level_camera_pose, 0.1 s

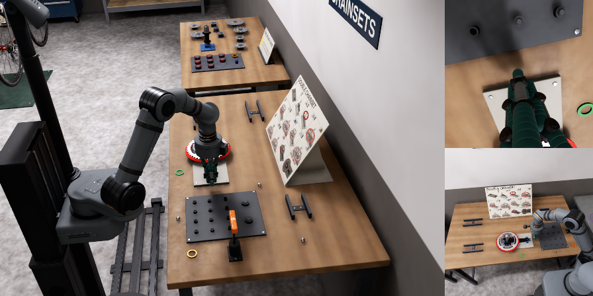R -94 1029 1276, 0 100 1, -80 0 -59, 12. Base. Camera 1070, -3 57 82, 100 5 0
R477757569500600501420500441012 B500500500

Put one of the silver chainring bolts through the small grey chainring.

R476753572500600500432500427009
